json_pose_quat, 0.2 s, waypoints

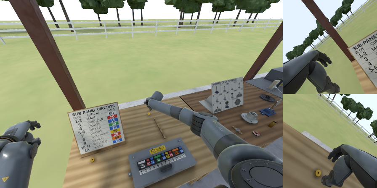R 740 -293 108, 0 1 -100, 100 -8 0, 56, tips 17 11 123, 27 83 125, 6 83 124, -13 41 67. L 520 361 326, 34 11 -94, -90 -24 -35, 69, tips 17 -4 124, 27 -89 125, 6 -89 124, -13 -40 67. Base. Camera 132 -26 762, 76 -24 -61, -30 -95 0
{"right": {"position": [0.740, -0.293, 0.108], "rotation": [0.003, -0.735, -0.678, -0.001], "gripper": 0.056, "thumb": [0.017, 0.011, 0.123], "index": [0.027, 0.083, 0.125], "middle": [0.006, 0.083, 0.124], "ring": [-0.013, 0.041, 0.067]}, "left": {"position": [0.520, 0.361, 0.326], "rotation": [0.147, -0.781, 0.598, -0.102], "gripper": 0.069, "thumb": [0.017, -0.004, 0.124], "index": [0.027, -0.089, 0.125], "middle": [0.006, -0.089, 0.124], "ring": [-0.013, -0.040, 0.067]}, "base": [0.000, 0.000, 0.000]}

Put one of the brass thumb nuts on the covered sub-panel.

{"right": {"position": [0.740, -0.293, 0.085], "ring": [-0.013, 0.041, 0.066]}, "left": {"position": [0.522, 0.361, 0.301], "gripper": 0.068}}
